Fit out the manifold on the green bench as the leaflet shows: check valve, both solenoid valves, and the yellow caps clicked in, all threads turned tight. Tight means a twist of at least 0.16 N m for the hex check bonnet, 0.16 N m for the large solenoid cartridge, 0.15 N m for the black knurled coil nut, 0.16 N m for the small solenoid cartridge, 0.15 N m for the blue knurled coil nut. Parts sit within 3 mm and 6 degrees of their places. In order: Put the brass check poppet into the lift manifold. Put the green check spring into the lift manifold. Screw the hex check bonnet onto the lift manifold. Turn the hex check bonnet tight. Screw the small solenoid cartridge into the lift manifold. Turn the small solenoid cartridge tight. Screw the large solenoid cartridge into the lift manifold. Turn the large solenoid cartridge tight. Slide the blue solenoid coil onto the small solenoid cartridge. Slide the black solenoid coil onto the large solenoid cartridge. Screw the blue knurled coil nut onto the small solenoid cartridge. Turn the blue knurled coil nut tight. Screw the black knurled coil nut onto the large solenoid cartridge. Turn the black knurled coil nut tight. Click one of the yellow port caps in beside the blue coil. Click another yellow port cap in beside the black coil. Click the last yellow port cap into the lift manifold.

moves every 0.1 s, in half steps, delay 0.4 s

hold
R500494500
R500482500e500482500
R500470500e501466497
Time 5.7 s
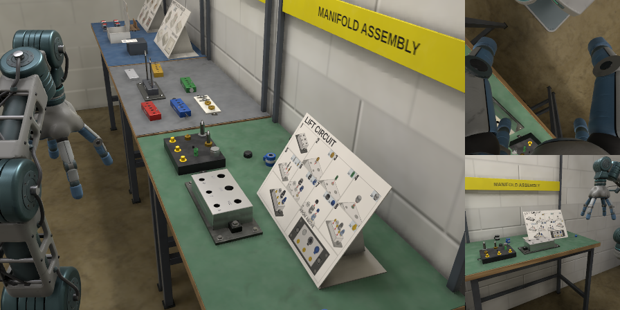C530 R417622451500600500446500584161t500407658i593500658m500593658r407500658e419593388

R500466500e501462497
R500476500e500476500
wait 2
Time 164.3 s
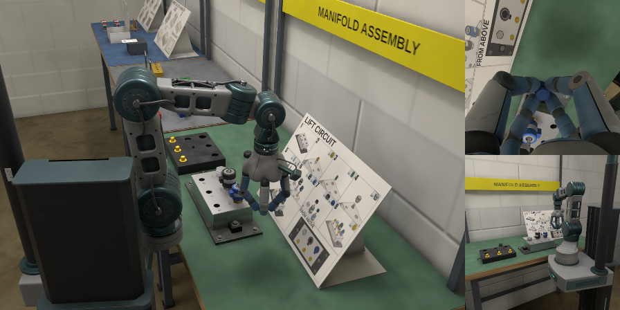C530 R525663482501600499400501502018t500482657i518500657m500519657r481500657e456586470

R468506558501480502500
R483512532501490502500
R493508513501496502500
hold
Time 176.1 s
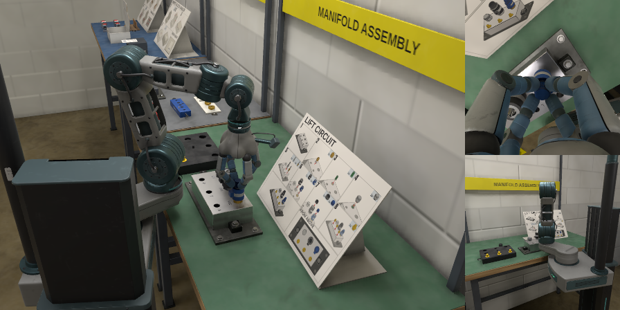C530 R511665509500600501408500461021t500481657i520500658m500520657r480500658e440588519

R500500500500450500500
R500500500500404500500
R500500500500382500500
R500500500500376500500e495508471
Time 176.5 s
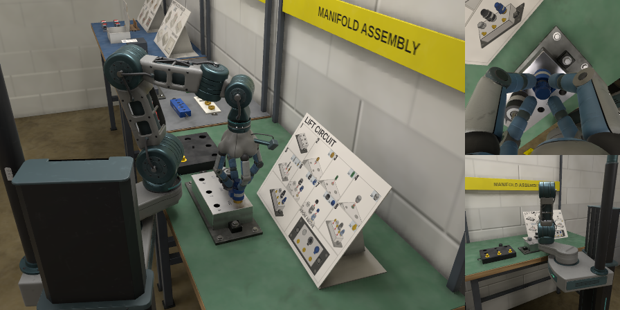C530 R511665509500600500406500467033t500474657i526500658m500526657r474500658e440588520

R500500500500376500500
R499500498502376499500
R500500500501376502500
R500500500500376500500e501504461
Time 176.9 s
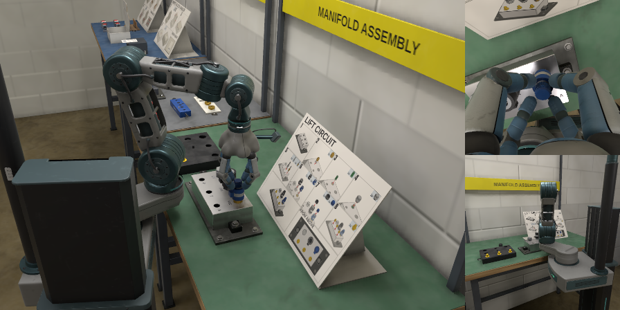C530 R511665509500600500438500421033t500474658i526500658m500526657r474500658e440588517

R500500500500378500500
R499500498500378500500
R500500500501376502500
R500500500501376502500
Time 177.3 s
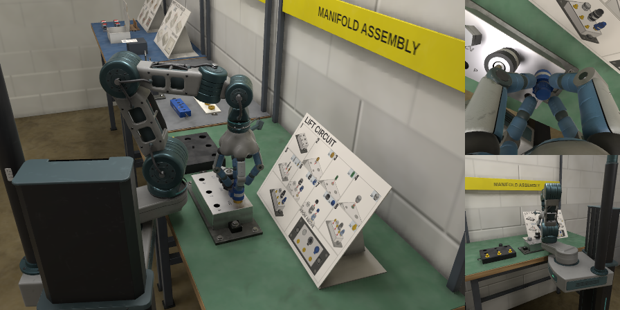C530 R511665509500600500524500403033t500474658i526500658m500526657r474500658e439590511

R500500500500378500500e508502452
R500498500500378500500
R500498500500376500500
R500500500500376500500
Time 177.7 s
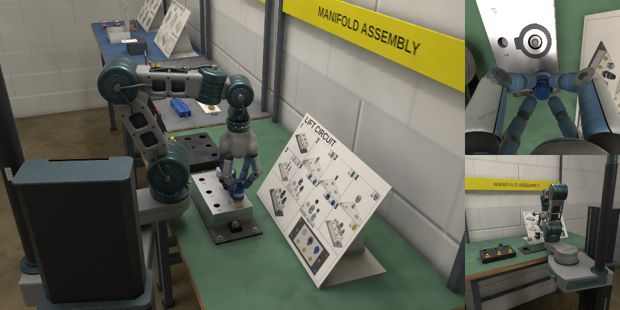C530 R511665509500600500591500458033t500474658i526500658m500526657r474500658e439590502

R500500500500378500500
R500500500500378500500
R500500500500376500500
R500500500500376500500
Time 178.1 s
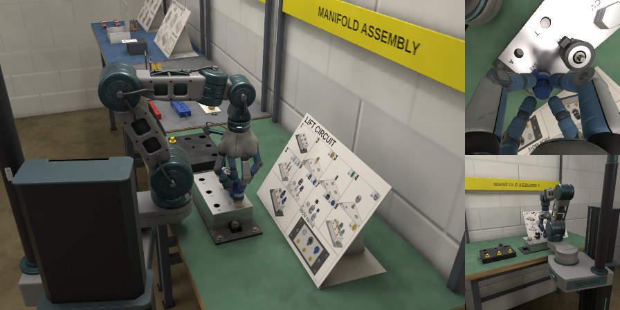C530 R511664509500600500589500545033t500474658i526500658m500526657r474500658e441591493

R500500500500378500500
R500500500500378500500
R500500500500376500500
R500500500500376500500
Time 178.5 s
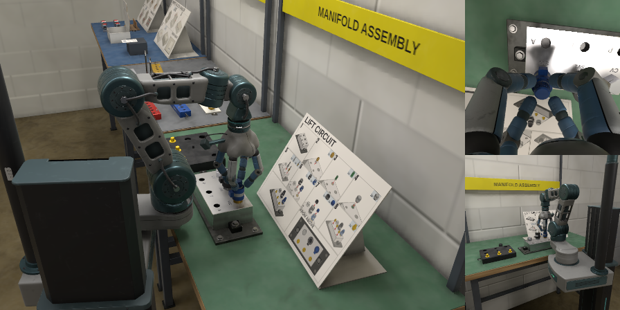C530 R511665509500600500521500598033t500474658i526500658m500526657r474500658e443590484

R500500500500378500500
R500500500500378500500t500506500i495500500m500495500r506500500
R500500500500376500500
R500498500500384500500t500506500i495500500r506500500
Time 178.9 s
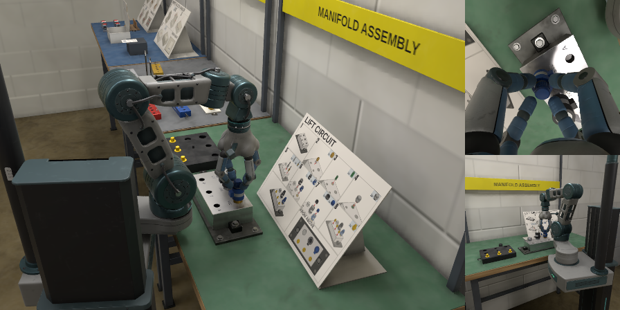C530 R511665509500600500437500577033t500474658i526500658m500526657r474500658e447589477

R500500500500426500500t500506500i495500500m500495500r506500500
Rt500501500i495500500m500495500r506500500
Ri494500500m500495500r501500499
Rt500506497i493500497m500493497r508500496
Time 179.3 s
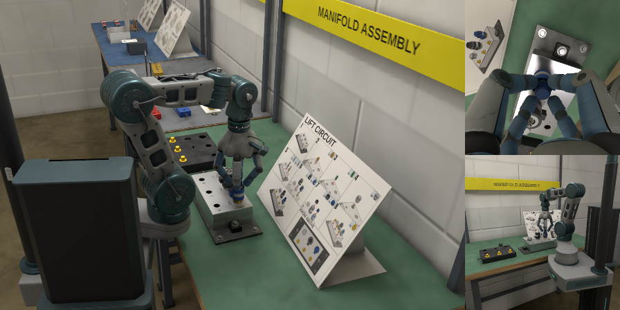C530 R511665509500600500400500499026t500479658i523500658m500523657r477500658e450588472

Rt500516493i481500489m500482490r520500489
R500500500500526500500t500521488i472500482m500473483r529500482
R500500500500574500500t500516491i477500486m500478487r524500486
R498500501500610500500t500517491i477500486m500477486r525500485e491504512
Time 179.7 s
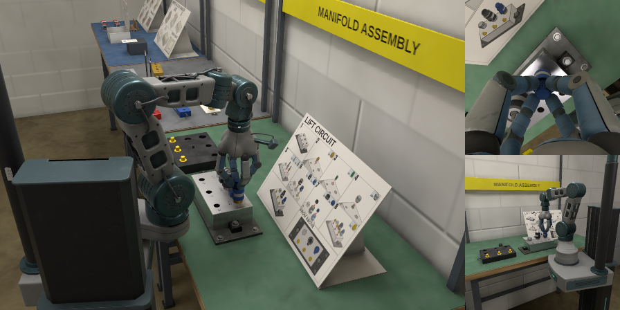C530 R511664509500600500406500467021t500480658i519500659m500520658r480500658e451588471

R498498501500622500500t500518490i474500483m500474484r528500483
R500498500500624500500t500521489i471500481m500471482r530500481
R498498501500624500500t500521488i470500480m500470481r532500480
R498498501500624500500m500470480
